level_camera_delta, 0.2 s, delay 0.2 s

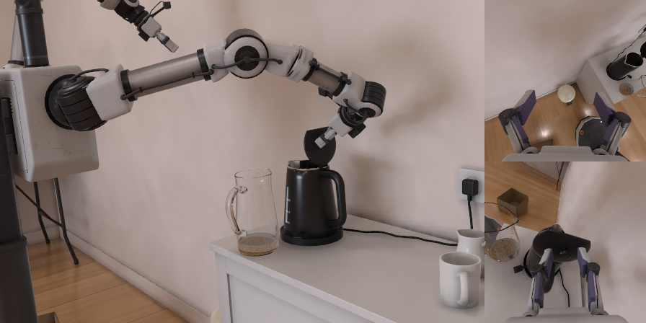R 208 261 1504, -36 50 79, 69 -42 59, 44. L -229 10 1983, 67 73 13, 19 0 -98, 96. Camera 1361, -1 20 98, 100 7 0

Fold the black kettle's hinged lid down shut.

R497505507500500500500 L500500500500500500500
